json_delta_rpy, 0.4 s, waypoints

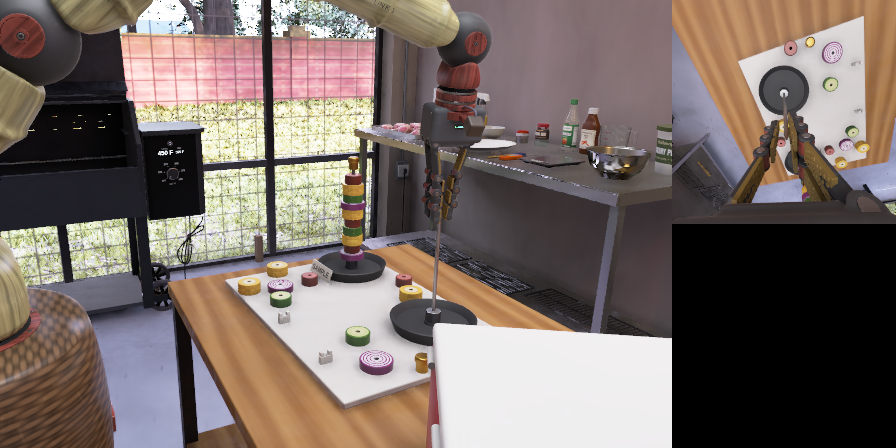R 750 -117 236, 3 13 -99, -96 28 1, 15. Camera 117 -834 487, 49 82 -29, 86 -51 1

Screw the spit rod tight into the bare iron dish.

{"arm": {"position": {"x": -2.1, "y": 0.7, "z": 0.1}, "rotation": {"roll": 0.1, "pitch": -0.1, "yaw": 6.9}, "grip": 0.05}}
